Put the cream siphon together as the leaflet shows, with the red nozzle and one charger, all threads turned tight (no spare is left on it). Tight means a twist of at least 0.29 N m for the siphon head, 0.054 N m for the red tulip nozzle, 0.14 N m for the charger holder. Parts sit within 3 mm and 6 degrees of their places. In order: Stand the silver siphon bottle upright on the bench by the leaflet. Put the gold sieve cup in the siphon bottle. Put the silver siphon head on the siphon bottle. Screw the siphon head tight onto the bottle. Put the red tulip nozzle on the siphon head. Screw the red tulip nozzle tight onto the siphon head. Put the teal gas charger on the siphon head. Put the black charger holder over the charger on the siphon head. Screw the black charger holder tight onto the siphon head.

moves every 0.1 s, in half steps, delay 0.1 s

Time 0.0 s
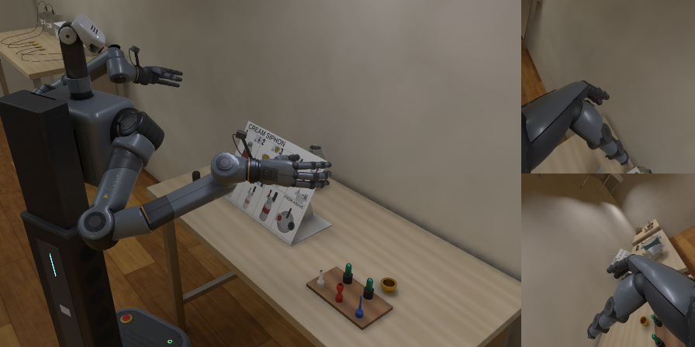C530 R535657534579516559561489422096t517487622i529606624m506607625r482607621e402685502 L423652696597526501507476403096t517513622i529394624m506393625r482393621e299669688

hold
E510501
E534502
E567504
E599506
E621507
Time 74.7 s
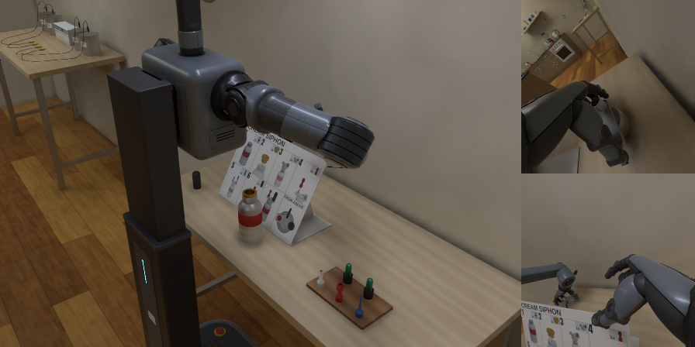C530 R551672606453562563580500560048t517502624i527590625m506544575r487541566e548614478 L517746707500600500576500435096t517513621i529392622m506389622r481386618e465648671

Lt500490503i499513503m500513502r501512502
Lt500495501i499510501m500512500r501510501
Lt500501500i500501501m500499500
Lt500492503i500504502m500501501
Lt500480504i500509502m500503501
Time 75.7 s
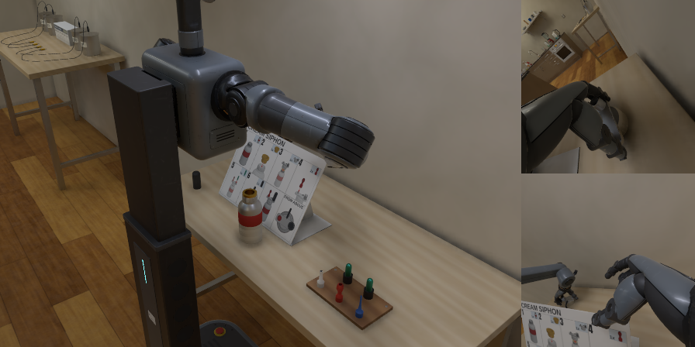C530 R551672606453562563580500560048t517502624i527590625m506544575r487541566e548614478 L517746707500600500576500435092t516507623i528401625m506396624r483405621e465648671

L501500498
hold
L501498498
L500482500
L492464501500496500500
L462458502500482500500t503475504
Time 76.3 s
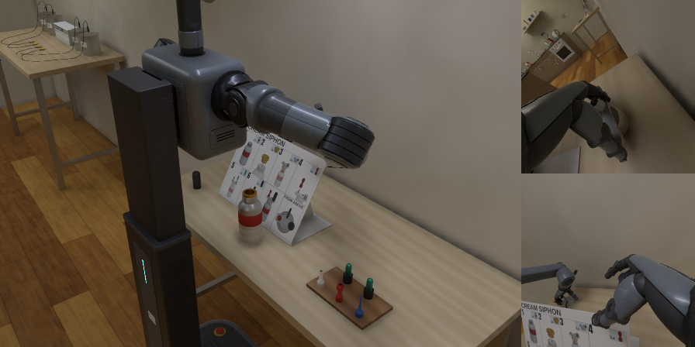C530 R551672606453562563580500560048t517502624i527590625m506544575r487541566e548614478 L517745707500600500576500435093t516509623i528402624m506397624r483407621e464647672

L428460500500468500500
L403450495500452500500
L394434491500438500500e402478541
L396420485499428502500
L402410481499420502500
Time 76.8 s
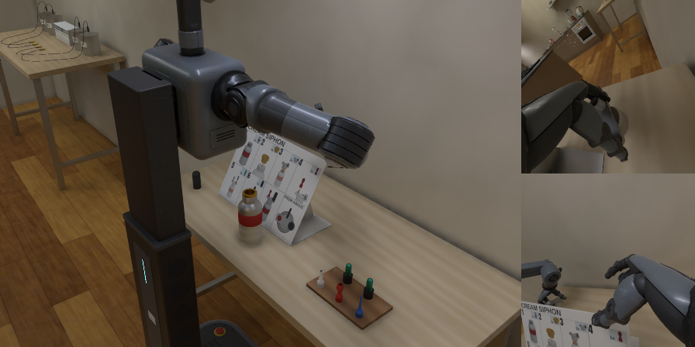C530 R551672606453561563580500560048t517502624i527590625m506544575r487541566e548614478 L498732706501600500593499465093t517509623i528402624m506397624r483407621e445641683

L414406479499416502500
L426404480499414502500e425446519
L434402482499412502500e432434517
L443400484499410502500e425440506
L450398482497410500500
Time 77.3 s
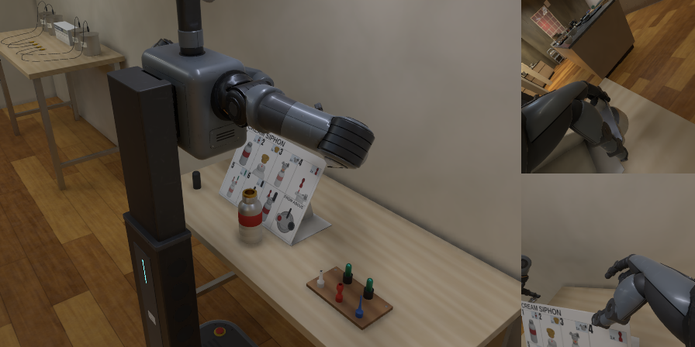C530 R551672606453561563580500560048t517502624i527590625m506544575r487541566e548614478 L476708701501600501592499539093t517509623i528402624m506397624r483407621e422629688

L457394483497414500500t501476504i499515502
L467396486499422502500
L475398490499432502500
L487414494498450499500
L494432498498466499500
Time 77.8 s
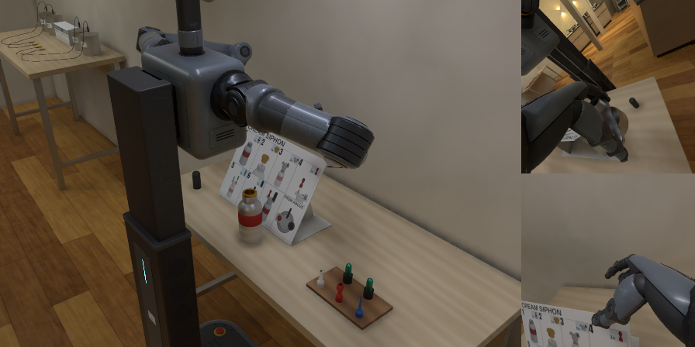C530 R551672606453562563580500560048t517502624i527590625m506544575r487541566e548614478 L465681698500600501541499591093t517509623i528402624m506397624r483407621e403614686

L498462499499482502500
hold
hold
hold
B499500500
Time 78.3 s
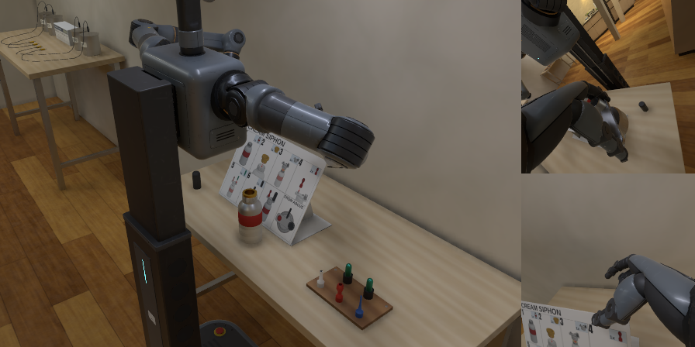C530 R551672606453562563580500560048t517502624i527590625m506544575r487541566e548614478 L464673697499600500526500597093t517509623i528402624m506397624r483407621e399609684

B493500500
B481500500
B468500500
B456500501
L489492491 B447500501
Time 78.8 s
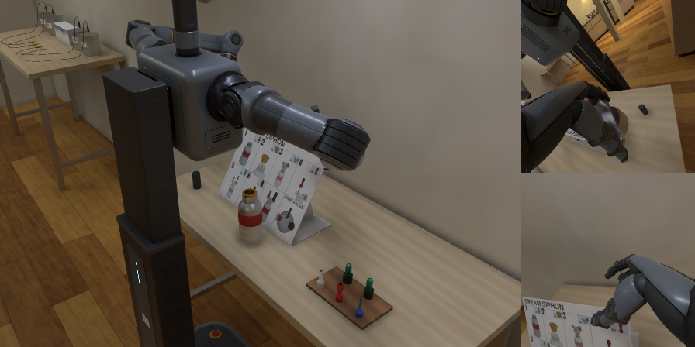C530 R547672603452562563580500560048t517502624i527590625m506544575r487541566e542614473 L460673694499600500526501597093t517509623i528402625m506397624r483407621e394609679

Lt500476504i499515502m499513501 B440500501
L497496497501500498500 B437500501
B437500501
B439500500
B445500500
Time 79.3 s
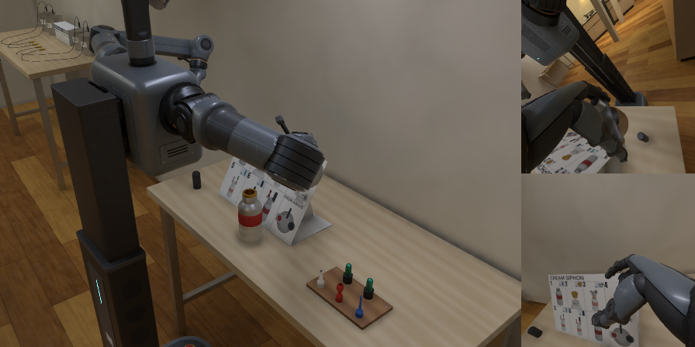C530 R521672582453562563580500560048t517502624i527590625m506544575r487541566e518614453 L434673673500600500526500597093t516509623i528402625m506397625r483407621e369609659

B454500500
B466500500
B477500500
hold
hold
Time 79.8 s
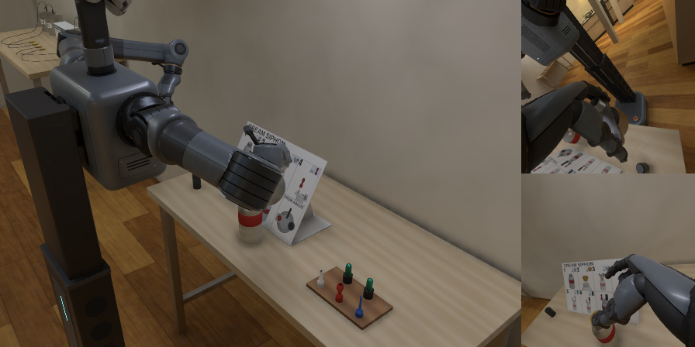C530 R503671567453562563580499560048t517502624i527590625m506544575r487541566e501614439 L416672658500600501526499597093t516509623i528402625m506397625r483407621e351608645

hold
hold
hold
hold
Lt502477504i500515502m499513501
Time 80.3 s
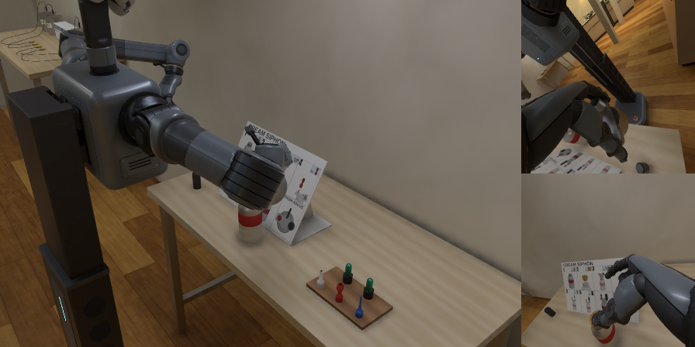C530 R504672568453562563580500560048t517502624i527590625m506544575r487541566e501614439 L417673659500600500526500597093t516509623i528402625m506397625r483407621e351609645

hold
hold
hold
hold
Rt500499500i500503500m500500504r500499501
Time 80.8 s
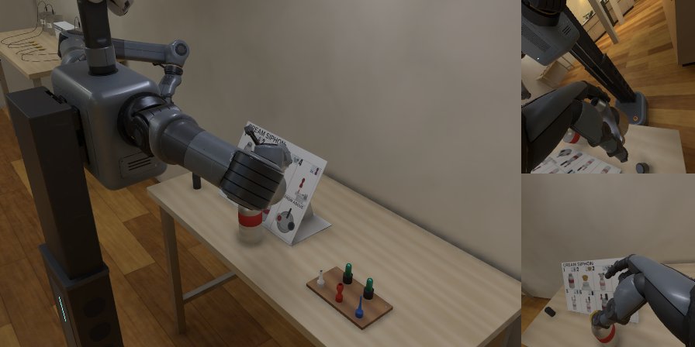C530 R504672568453562563580500560048t517502624i527590625m506544575r487541566e501614439 L417673659500600500526500597093t517509623i528402625m506397625r483407621e351609645

Rt500494500i501508500m500502520r500498514 Li500514502m499513501
Rt500489499i501512499m500522541r500508537 Li500514502m499513501
Rt500487498i501510499m500555544r497544552 Li500514502m499513501
Ri501508498m500554529r495561541 Li500515501m499513500
Rm500540509r496553518 Li500515501m499513500
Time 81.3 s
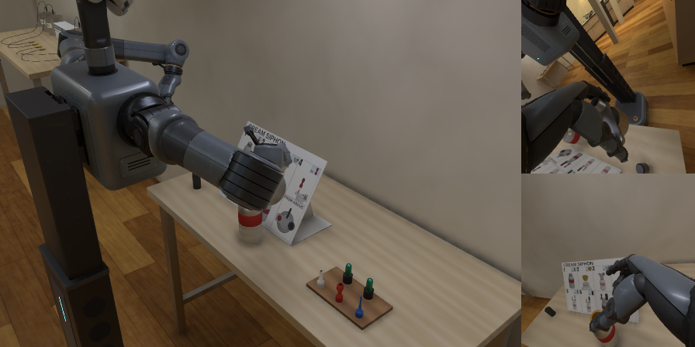C530 R504672568453562563580500560074t516492623i529601625m506564616r487548604e501614439 L417673659500600500526500597093t517509623i528402625m506397625r483407621e351609645

Rm500519500r497531500 Li500514501m499513500
Rr499514497 Li500514502m499513501
Ri500501500 Lt501477504i500514502m499512501
Li500514502m499513501
Rr500501500 L501498498i500514502m499513501
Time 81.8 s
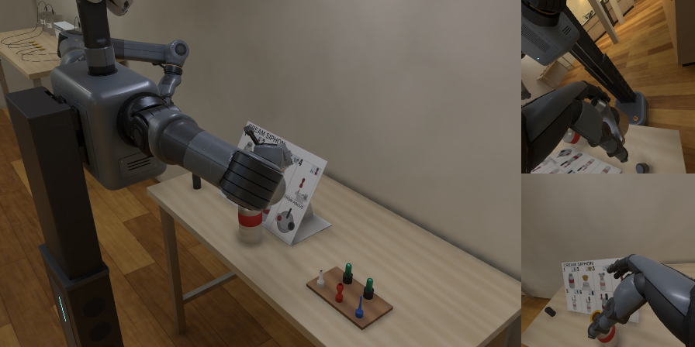C530 R504672568453562563580500560096t516488622i529606623m506607625r482606621e501614439 L417673659500600500526500597093t517509623i528402625m506398625r483407621e351609645

R503512500502500501500 L513490487500494500500i500514502m499513501
R507528504505502504500 L532484474500488500500i500514501m499513500
R513542503506504505500 L557500456500478500500i500514501m499513500
R514552501506504505500 L577524439500470500500i500514501m499513500
R513564500511504506500 L590542426500462500500i500513502m499512501
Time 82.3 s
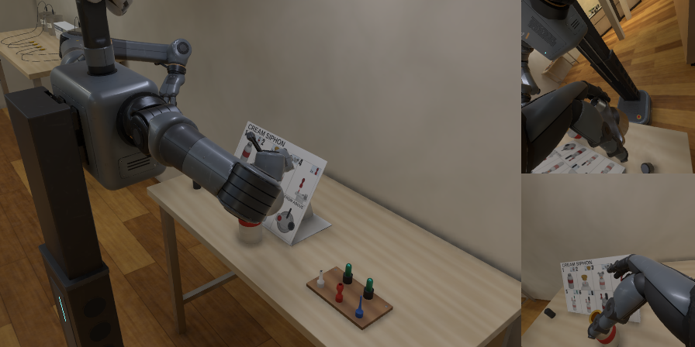C530 R505677569452559565581500559096t516487622i529606623m506607625r482607621e499622439 L423672654500600501517500599093t517510623i528403625m506398625r483407621e353610646

R511572499512506507500 L593548421500458500500i500513502m499512501
R509578495514510509500 L594550417498454499500i500513502m499512501
R505582491514510509500 L593548416500450497500i500514501m499513500
R499588489514512509500 L595544413500450497500i500514501m499513500
R495586488514514509500 L595540413500450497500i500514501m499513500
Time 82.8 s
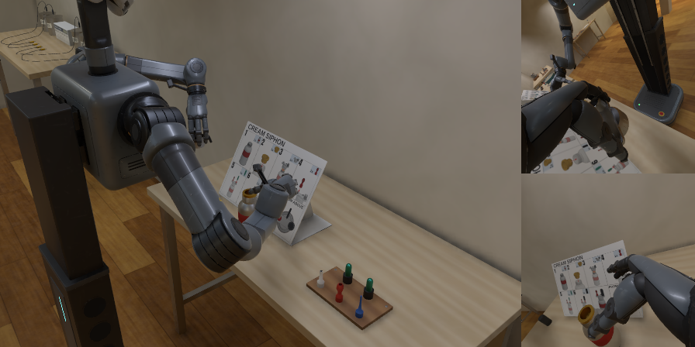C530 R508696569452548574584500554096t516487622i529606623m506607625r482607621e483651439 L448684632498600500478499597093t517509623i528402625m506398625r483407621e362623648

R486584489514516509500 L597536411500452497500i500514502m498513501
R479584491514516509500 L598532410500454497500i500514502m498513501
R474576500511514506500 L598524407500456497500t500477504i500514502m498512501
R474570510509514505500 L596520406500460497500i500514502m498513501
R479556516507512504500 L589514410500466497500i500514501m498513500
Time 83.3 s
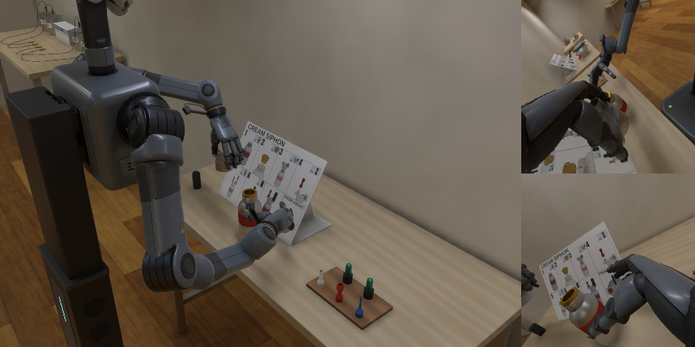C530 R504718567459534585590500543096t516487622i529606623m506607625r482607621e455671448 L473694608499600500439499579093t517509623i528403625m506398625r483407621e377634648

R481546520506510502500 L580512418500472497500t501477504i500514501m498513500
R485534521502506501500 L562512437500480497500i500514501m498513500
R488526518500504500500 L543516455501486498500i500513502m498513501
R493514512500502500500 L523512475501492498500i500513502m498513501
R498504506 Li500514502m498513501
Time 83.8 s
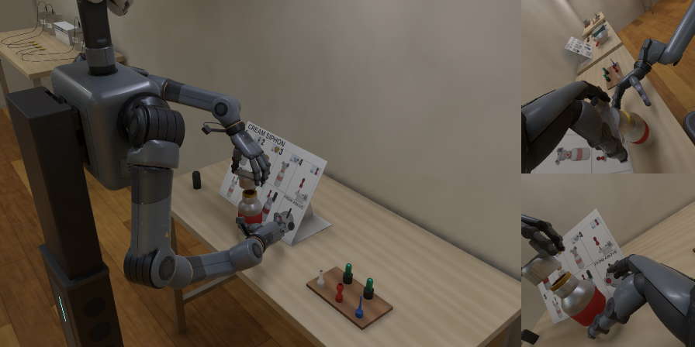C530 R499729573465529589593500536096t516487622i529606623m506607625r482607621e443678460 L492698589499600500422499563093t516509623i528403624m506398625r483407621e397639645

R499500502 Li500514501m498513500
Li500514501m498513500
L500498500t502477504i500514501m498513500
Li500513502m498513501
Li500513502m498513501
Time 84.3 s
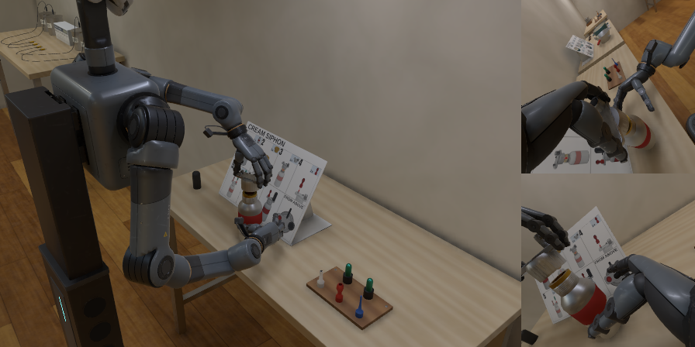C530 R499730574466529589593500536096t516487622i529606623m506607625r482607621e443679460 L493699588500600500422500562093t517510623i528403624m506398625r483407621e398639645

Li500514502m498513501
Li500514502m498513501
Li500514501m498513500
Li500514501m498513500
Li500514501m498513500
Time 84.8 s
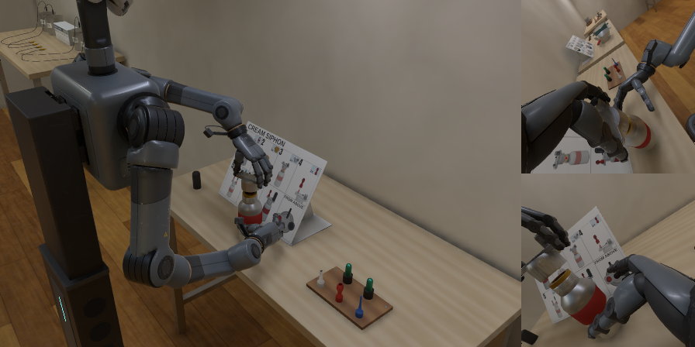C530 R499730573466529589593500536096t516487622i529606623m506607625r482607621e443679460 L493699588500600500422500562093t517509623i528403625m506398625r483407621e398639645

Lt501478504i500514502m498513501
Li500513502m498512501
Lt501477504i501514502m498512500
Li501514501m498513500
Li501514501m498513500
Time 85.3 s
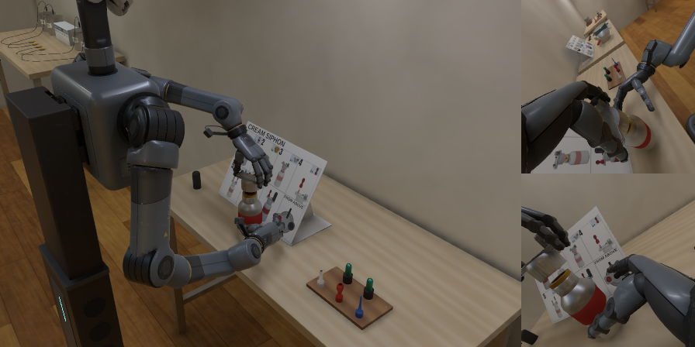C530 R499730573466529589593500536096t516487622i529606623m506607625r482607621e443679460 L493699588500600500422500562093t517509623i528403625m506398625r483407621e398639645

Li501514502m498513501
Li501513502m498512501
Li501514502m498512501
Li501514501m498513500
Lt500478504i501514501m498513500
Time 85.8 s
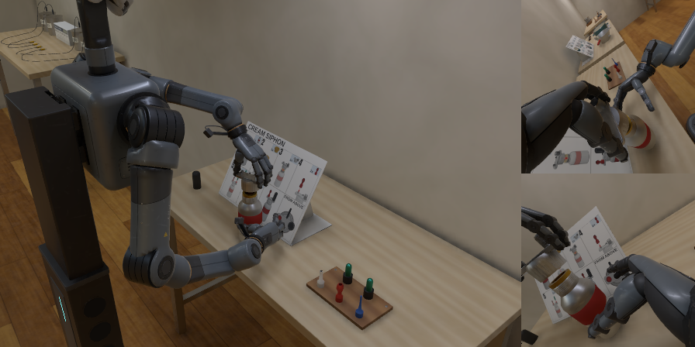C530 R499730573466529589593500536096t516487622i529606623m506607625r482607621e443679460 L493699588500600500422500562093t517509623i528403625m506398625r483407621e398639645

Li501514501m498513500
Li501513502m498512501
Lt501477504i501513501m498512500
Li501513501m498512500
Li501513501m498512500
Li501513502m498512501
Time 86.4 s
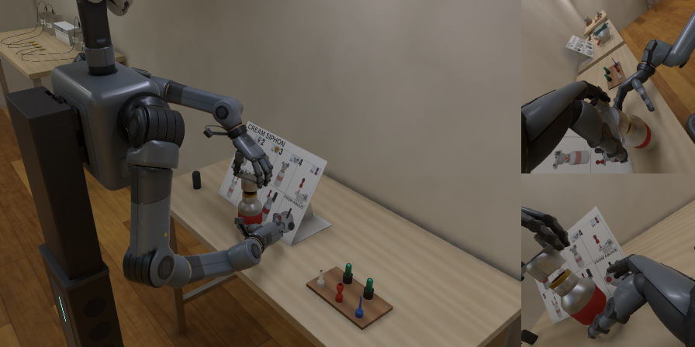C530 R499730573466529589593500536096t516487622i529606623m506607625r482607621e443679460 L493699588500600500422500562093t516510623i528403624m506398625r483407621e398639645

Li501513502m498512501
Li501513502m498512501
Li501514502m498513501
Li501514501m498513500
Li501514501m498513500
Li501514501m498513500
Lt502477504i501513501m498512500
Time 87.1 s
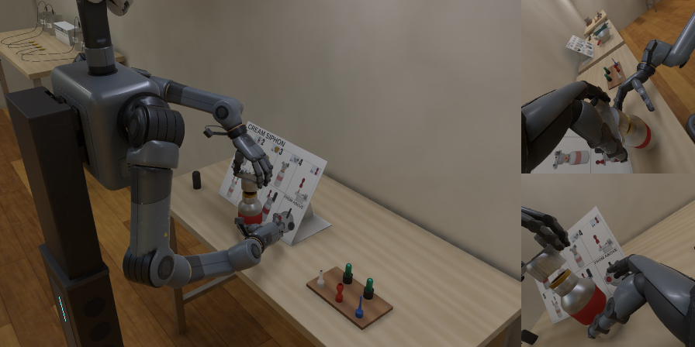C530 R499730573466529589593500536096t516487622i529606623m506607625r482607621e443679460 L493699588500600500422500562093t516510623i528403625m506398625r483407621e398639645

Li501513502m498512501
Li501513502m497512501
Li501513502m497512501
Li501513501m497513500
Li501513501m497513500
Li501513501m497512500
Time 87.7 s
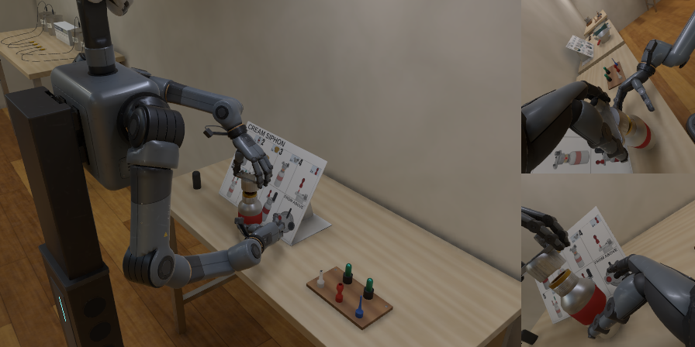C530 R499730573466529589593500536096t516487622i529606623m506607625r482607621e443679460 L493699588500600500422500562093t517510623i528403625m506398625r483407621e398639645

Lt501477504i501513501m497512500
Li501513502m497512501
Li501513502m497512501
Li501513502m497512501
Li501514501m497513500
Li501514501m497513500
Li501513501m497513500
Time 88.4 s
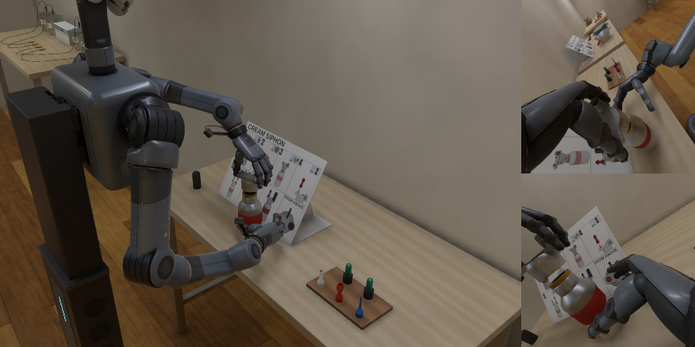C530 R499730573466529589593500536096t516487622i529606623m506607625r482607621e443679460 L493699588500600500422500562093t517510623i528403625m506398625r483407621e398639645

Li501513502m497512501
Lt500477504i501513502m497512501
Li501513502m497512500
Lt500478504i501514501m497513500
Lt501478504i501514501m497513500
Li501513501m497512500
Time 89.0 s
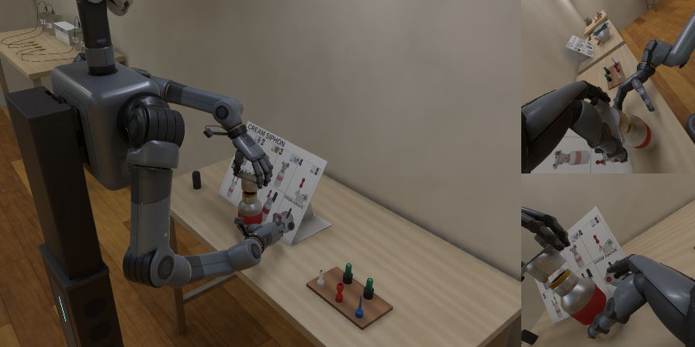C530 R499730573466529589593500536096t516487622i529606623m506607625r482607621e443679460 L493699588500600500422500562093t516510623i528403625m506398625r483407621e398639645

Li501512501m497512500
Li501512501m497512500
Li501512501m497512500
Li501512501m497512500
Li501512501m497512500
R499500502t500502501i500497501m500497500r500497500 Li501512501m497512500
R492502519t500501501i500498501m500498500r500498500 Lt502477504i501512502m497512501
R480504543 Li501512502m497512501
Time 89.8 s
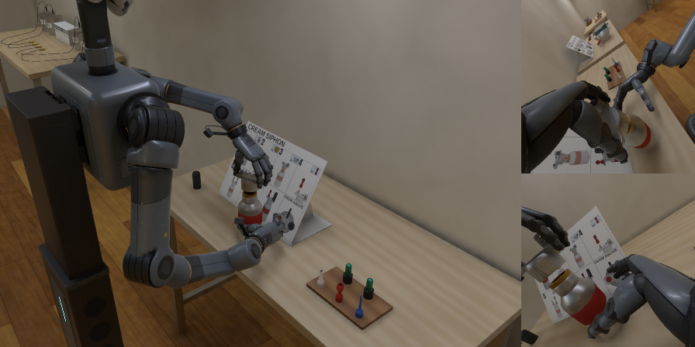C530 R499730574466529589593500536096t516488622i529606623m506606625r482606621e443679461 L493699588500600500422500562093t516510623i528404624m506399625r483407621e398639645

R474506559 Li501513502m497512501
R472508565 Li501514502m497513501
R475510562 Li501514502m497513501
R478510552 Li501514501m497513500
R486506533 Li501514501m497513500
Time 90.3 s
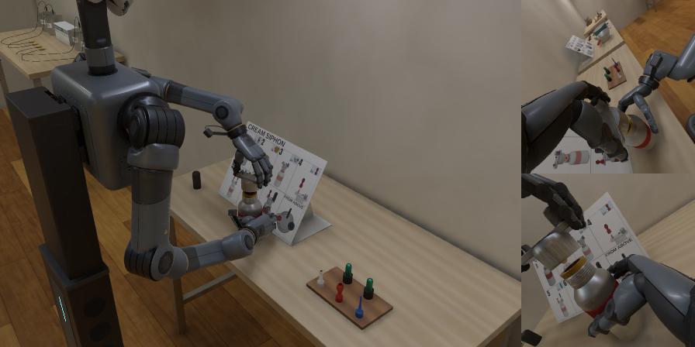C530 R493731588466529589593500536096t517489622i529604624m506605625r482605621e440682471 L493699588500600500422500562093t517509623i528403625m506398625r483407621e398639645

Lt501478504i502514501m497513500
Li502513501m497512500
Li502513502m497512501
Li502512501m497512500
R500500500 Li502512501m497512500
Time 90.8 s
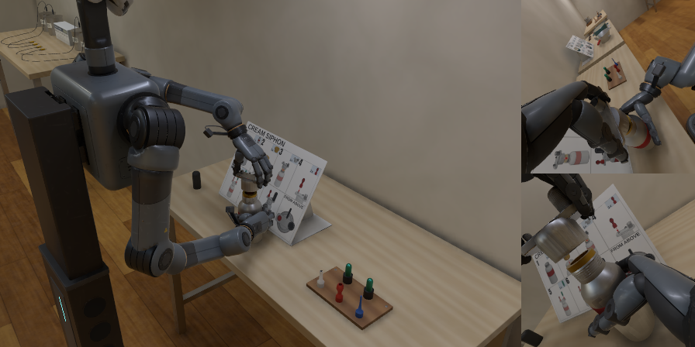C530 R491732592466529589593500536096t517489622i529604624m506605625r482605621e439683475 L493699588500600500422500562093t517510623i528404625m506399625r483407621e398639645

Rt500510502i500496501m500496500r500495500 Li502513501m497512500
R502500501t500516502i499490501m500491500r501490500 Li502513502m497512500
R502498501t500511502i499487501m500489500r501488500 Lt500478504i502513502m497512501
R502498501t500499500i499490499m500489499r501488500 Li502513502m497512501
Ri500505500m500489500r501488500 Li502513501m497512500
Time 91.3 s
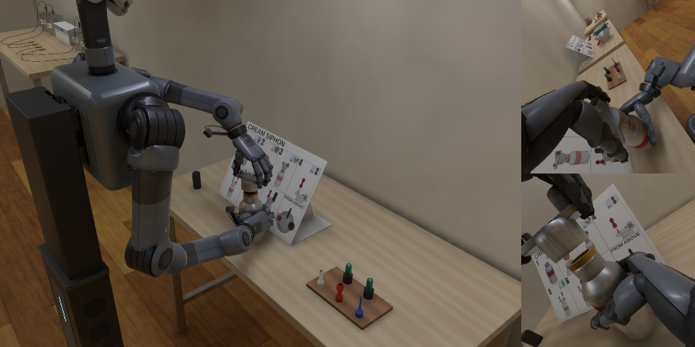C530 R491732593466529589593500536080t517499624i528595625m506597625r483596621e440683475 L493698588500600500422500562093t517510623i528403625m506398625r483407621e398639645

Ri501508500m500488500r501493500 Lt501478504i502513501m497512500
Rt501504501i500497500m500501500r500499500 Li502513501m497513500
Rt501519502i499484500m500501500r500498500 Li502513501m497512500
Rt501532501i498479499m500498499r500496500 Li502513502m497512501
Rt501534500i499482499m500493500 Li502513502m497512501
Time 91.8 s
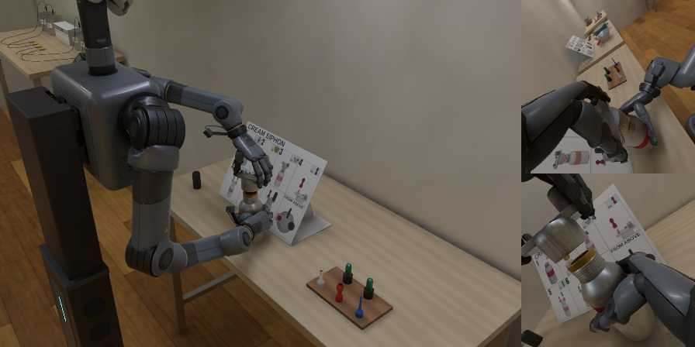C530 R491732593466529589593500536076t517497624i527590626m506588625r484590621e440683475 L493699588500600500422500562093t516510623i528403624m506398625r483407621e398639645

Rt501531498i499482498m500491499r501493500 Li502513502m497512501
Ri499483499m500491499r501492500 L501500498i502513501m497513500
Rt502528498 L501502496503498500500i502513501m496513500
Rm500491499 L501506493506498499500i502513501m496513500
L502508491508500499500i502513501m496512500
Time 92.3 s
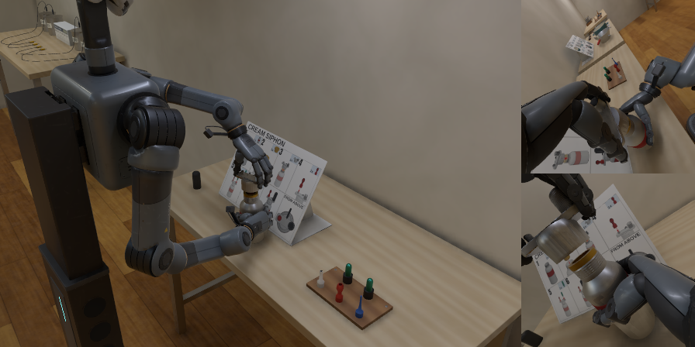C530 R491732593466529589593500536064t516506624i527585624m506586624r483591621e440683475 L493699588500600501421499562093t516510623i528403625m506398625r483407621e398639645

L501508493i502513502m496512501
L499508494503500500500t502478504i502513502m496512501
L498510499i502513502m496512501
L500508500i502514501m496513500
L500508500i502514501m496513500
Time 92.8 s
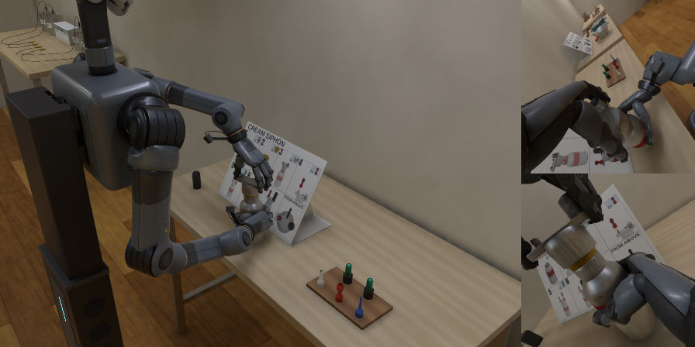C530 R491732593466529589593500536064t516506624i527585624m506586624r484590621e439683475 L493702586500600505421497562093t517509623i528403625m506398625r483407621e400639644

L500508500i502514501m496513500
L500510500i502513502m496512501
L500510500t500478504i502513502m496512501
L500508500i502513502m496512501
L500508500i502513501m496513500
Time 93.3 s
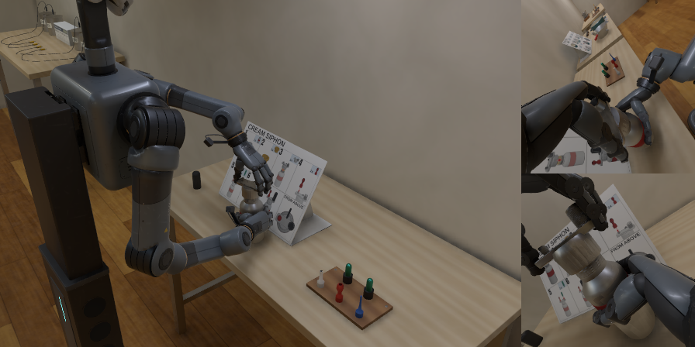C530 R491732593466529589593500536064t516506624i527585624m506586624r484590621e440683475 L493705587500600505421497562093t517510623i528403625m506398625r483407621e400641643

L498510499i502513501m496513500
L498510499i502513501m496513500
L500508500i502513502m496512500
L500498500i502513502m496512500
Lt501478504i502513502m496512501
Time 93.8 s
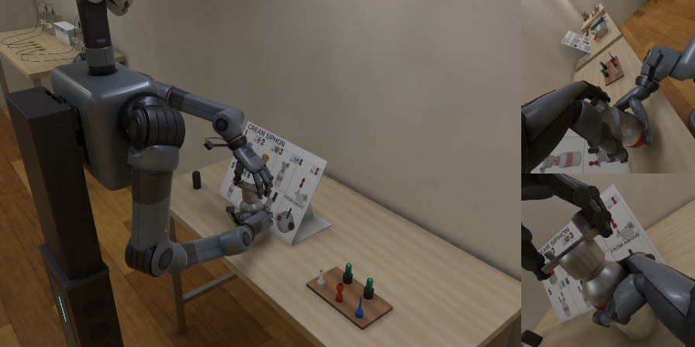C530 R491732593466529589593500536064t516506624i527585624m506586624r484590621e440683475 L493707586500600505421497562093t517510623i528403625m506399625r483407621e400642643

Li502513501m496512500
Li502513501m496512500
Li502513501m496512500
Li502513502m496512501
Li502513502m496512501
L499498502500510500500i502513502m496512501
L499500502500528500500i502513501m496513500
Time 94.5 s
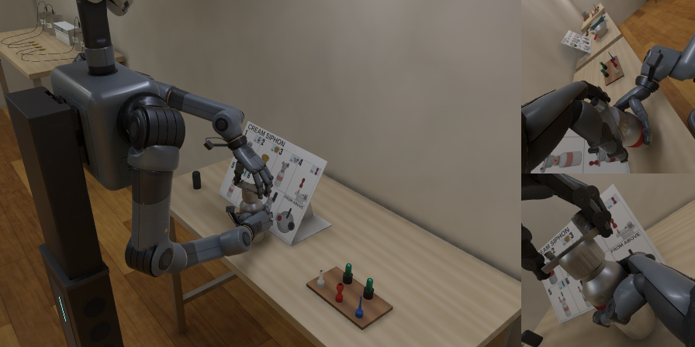C530 R491732593466529589593500536064t516506624i527585624m506586624r484590621e440683475 L493707586500600505421497562093t517510623i528403625m506398625r483407621e400642643

L500500500500552500500i502514501m496513500
L502500501500576500500i502514501m496513500
L502500501500592500500i502513502m496512501
L502500501500604500500t500478504i503513502m496512501
L503500500500610500500i503513502m496512501
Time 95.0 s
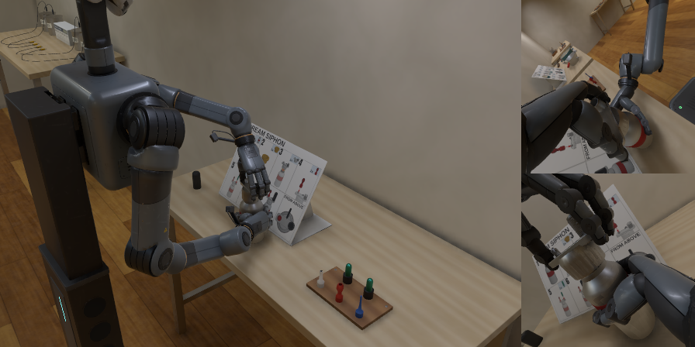C530 R491732593466529589593500536064t516506624i527585624m506586624r484590621e439683475 L493707587502600504464497593093t517510623i528404625m506399625r483407621e406644640

L504500498500610500500i503513501m496512500
L503502497500612500500i503513501m496512500
L503502497500612500500t500478504i503512501m496511500
L501502496500610500500i503512501m496511500
L502502494500612500500i503512501m496511500
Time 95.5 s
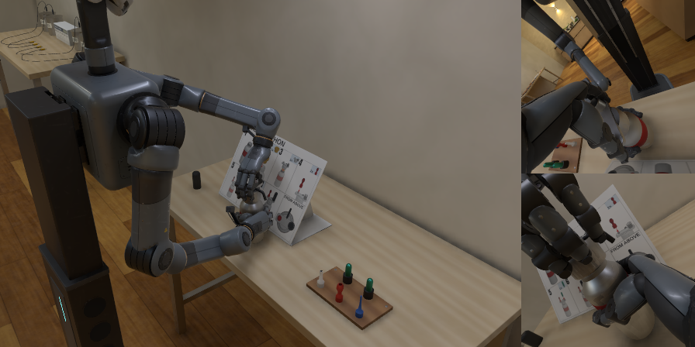C530 R491732592466529589593500536064t517506624i527585624m506586624r484590621e439683475 L494707587505600500560497580093t517511623i528404625m506399625r483407621e429640628

L501502496501612498500t499478504i503511501m496510500
L501502496501610498500i503511501m496510500
L501502496502612501500t498477504i503511501m496510500
L501502493503612500500i503512502m496511501
L501502493501612498500i503512502m496511501
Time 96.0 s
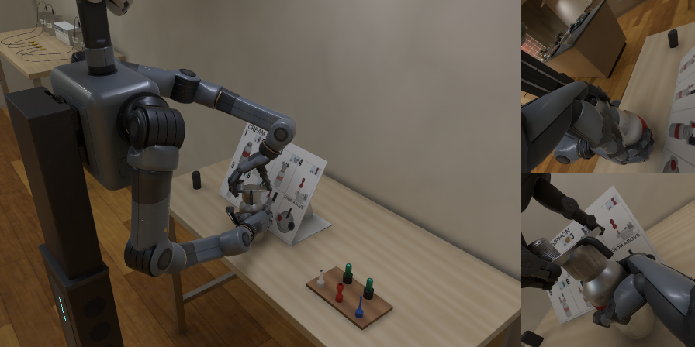C530 R491732592466529590593499536064t516505624i527585624m506586624r484590621e439683475 L494707587503600496599497490093t518510623i528404624m506399625r483407621e443631615

L498502493501612498500i503513502m496511501
L498504493501612498500i503514502m496512501
L498504493498612499500t497479503i503514501m496512500
L498502493498612499500i503514501m496513500e491458526
L498502493498612499500i503515502m496513500
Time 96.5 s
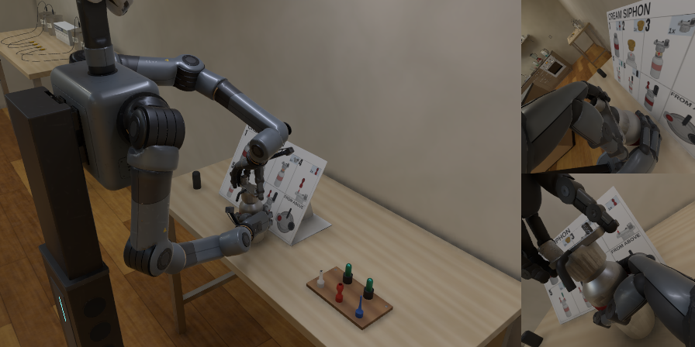C530 R491732592466529590593498536064t515505624i527584624m506586624r484590621e439683475 L494707587498600497544498410092t518509623i528402624m506398625r483407621e446620615

Rt504528499i500485500r500492500 L497502495498612499500i503515502m496514500
L497500495498612499500i503515502m496514501
L495500493498612499500i503516502m496515501
L494500495497612497500t499481503i503516502m496515501
L495500496497612497500i503516502m496515501
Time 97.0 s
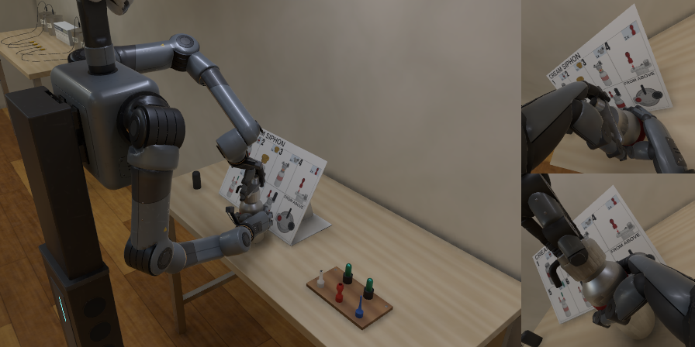C530 R491732592466529589593499536064t516505624i527585625m506586625r484590621e439683476 L494707586495600501446498416092t516508623i528402624m506397625r483407621e441606624

L495498496498612499500i503515502m496515501
L495498496498612499500t502480504i503514502m496514501
L498500496497612500500i503514502m496514501e478446508
L498500493497612500500i503513501m496513500
L499500494498612499500i503512501m496512500
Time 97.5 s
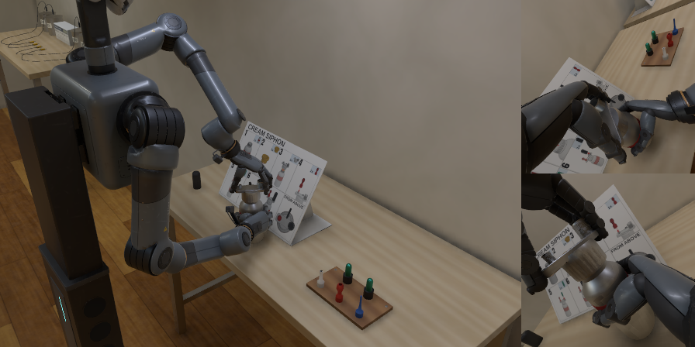C530 R491732593466529589593499536064t517505624i527585625m506586625r484590621e439683476 L493708587497600505400497502093t514511622i528404625m506399625r483407621e432593632

L501500496498594499500t504477505i503511501m496511500
L501500496498552499500t504478505i503509501m496510500
L499500494498516499500t504478505i503509501m496510500
Lt503477505i503509501m496510500
Lt503476505i503510501m496510500
